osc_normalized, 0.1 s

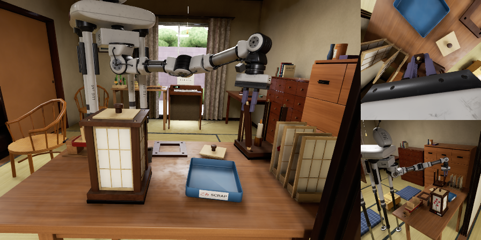R 874 289 244, 4 -12 -99, -94 -34 0, 20. Base. Camera 1342 -272 386, -83 49 -27, 50 87 3

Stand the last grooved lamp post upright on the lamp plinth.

[-0.029, 0.095, 0.007, -0.072, -0.044, 0.164, 1.00, 0.000, 0.000, 0.000]
